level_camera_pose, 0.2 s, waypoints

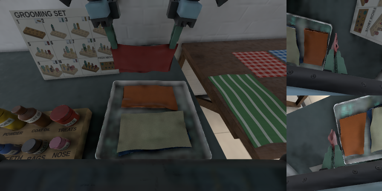R 108 178 361, -10 100 0, 0 0 -100, 5. L -107 179 362, 9 100 -1, -1 1 100, 5. Base. Head 0 54. Camera 386, 0 81 58, 100 0 0
R527545340490600500500500400005 L473545341509600499499501600005 B500500500 E500500

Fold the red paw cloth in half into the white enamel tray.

R527545340490600500500500400004 B500494500
